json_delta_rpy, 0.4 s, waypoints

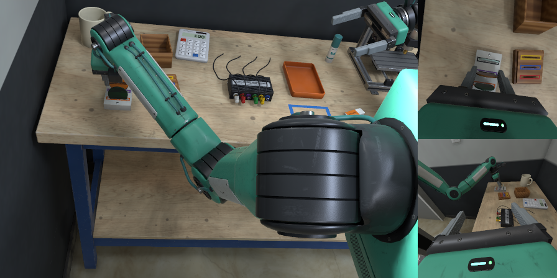R 643 -39 256, -18 94 -29, 98 21 8, 110. L 665 502 49, 40 -2 -91, 1 -100 2, 49. Camera -195 423 752, 68 -15 -72, -6 -99 14

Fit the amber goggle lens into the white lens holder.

{"right": {"position": {"x": -0.1, "y": 0.1, "z": -0.2}}, "left": {"position": {"x": 0.8, "y": 0.0, "z": -6.8}, "rotation": {"roll": -0.1, "pitch": -0.1, "yaw": 0.0}, "grip": 0.42}}
